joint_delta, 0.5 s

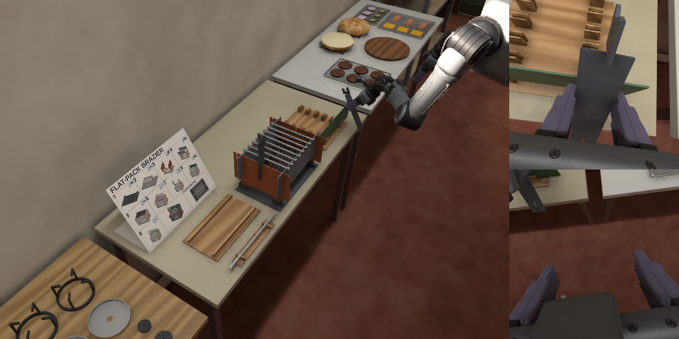R joints -19 5 -16 132 -7 -89 4, 361 -130 289, 37 13 -92, 34 -94 0, 94. L joints 15 10 -53 77 37 -59 -147, 532 102 134, 59 18 -79, 26 -97 -2, 43. Torso joints 716. Base. Camera -499 1592 1389, 55 -47 -69, -65 -76 0

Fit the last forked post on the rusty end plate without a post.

R500501500500500500501500 L447632611707406412498490
